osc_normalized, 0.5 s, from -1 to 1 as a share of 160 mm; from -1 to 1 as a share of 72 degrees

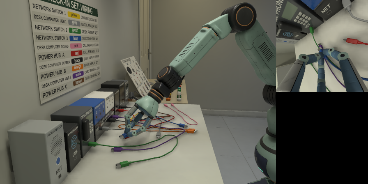R 575 256 61, 56 42 -72, -58 -42 -70, 3, tips 0 -2 143, 14 3 146, -12 4 146. Base. Camera 394 1000 381, 18 -96 -22, -98 -19 -1

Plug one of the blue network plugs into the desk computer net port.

[0.315, -0.205, -0.108, 0.009, -0.063, -0.373, 1.00, 0.000, 0.000, 0.000, 0.000, 0.000, 0.000, 0.000, 0.000, 0.000, 0.000, 0.000, 0.000]
